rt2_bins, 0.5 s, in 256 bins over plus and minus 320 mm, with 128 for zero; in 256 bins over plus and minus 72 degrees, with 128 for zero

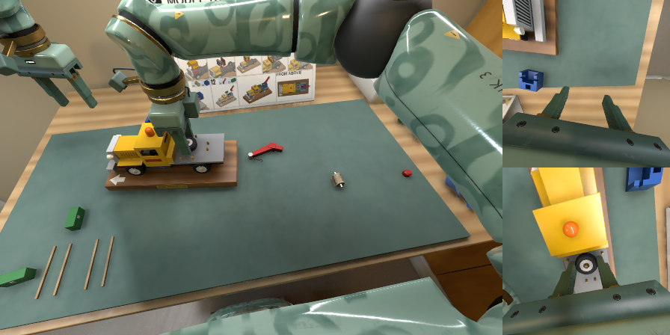R 489 75 102, 0 0 -100, 99 -13 0, 37. L 644 329 125, 0 0 -100, 25 97 0, 62. Base. Head -10 55. Camera 165 -12 435, 57 -10 -82, -17 -98 0

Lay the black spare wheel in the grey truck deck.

0 128 128 127 128 128 128 192 128 128 128 128 128 128 111 128 128 128 128 128
